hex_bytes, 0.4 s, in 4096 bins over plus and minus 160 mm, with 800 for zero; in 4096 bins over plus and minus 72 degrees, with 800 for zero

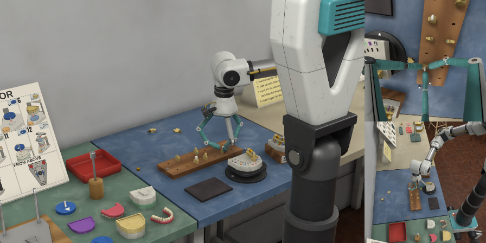R 118 860 1621, 0 100 0, -24 0 97, 18, tips 0 -15 167, 13 8 168, -13 7 168. Base. Camera 869, 0 42 91, 100 1 0

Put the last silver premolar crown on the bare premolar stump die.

8037FA7298018007F2E61800800800800800800800800800800800800
